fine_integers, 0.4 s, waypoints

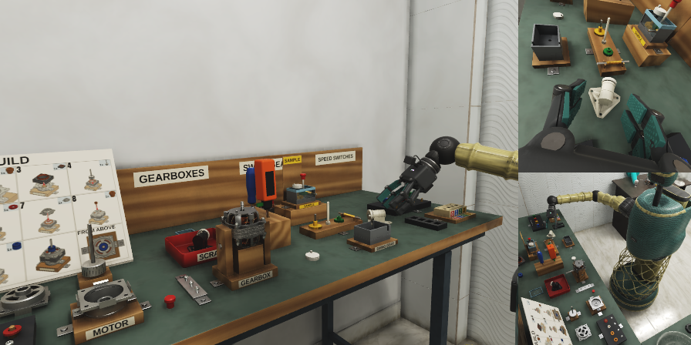R 597 -603 64, 46 57 -68, 78 -63 0, 70. Base. Camera 156 366 315, 72 -68 -14, -69 -72 -3
59716,-60336,6392,-23439,-11229,-10193,7044,0,0,0

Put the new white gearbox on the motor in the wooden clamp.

60986,-59852,5229,-23348,-11298,-10168,5044,1,1,1
